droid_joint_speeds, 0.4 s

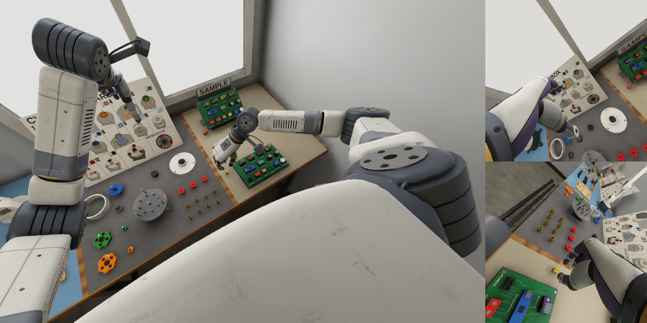R joints 38 52 -63 101 87 -54 -54, 444 -171 61, 0 0 -100, 7 100 0, 10, tips 15 29 124, 15 65 125, 7 43 74, -10 40 66, -21 39 60. L joints 58 4 -39 95 17 -108 42, 610 17 335, 0 0 -100, -100 0 0, 96, tips 15 12 123, 21 -106 124, 4 -106 125, -13 -107 122, -28 -104 102. Torso joints 793. Base. Camera 108 -36 688, 44 -27 -86, -53 -85 0

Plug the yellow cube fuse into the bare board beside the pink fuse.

[0.00, -0.05, -0.01, -0.07, 0.01, -0.03, -0.09, 0.90, 0.000, 0.000, 0.000, 0.000, 0.000, 0.000, 0.000, 0.000, 0.000, 0.000, 0.000, 0.000, 0.000, 0.000, 0.000, 0.00, 0.00, 0.00, 0.00, 0.00, 0.00, 0.00, 0.00, 0.000, 0.000, 0.000, 0.000, 0.000, 0.000, 0.000, 0.000, 0.000, 0.000, 0.000, 0.000, 0.000, 0.000, 0.000, 0.000, 0.000, 0.000, 0.000]
